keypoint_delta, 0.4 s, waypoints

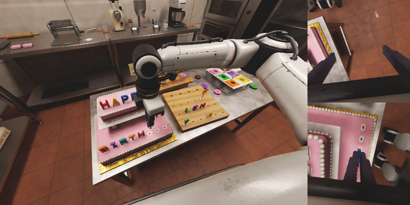R -15 375 231, 1 100 0, 39 0 -92, 8. L -480 231 127, -1 100 0, -97 -1 -26, 128. Base. Head -15 48. Camera 551, 0 74 67, 100 0 0

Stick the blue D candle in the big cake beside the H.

R492502493500500494496500502 L500500500 B500500500 E499500
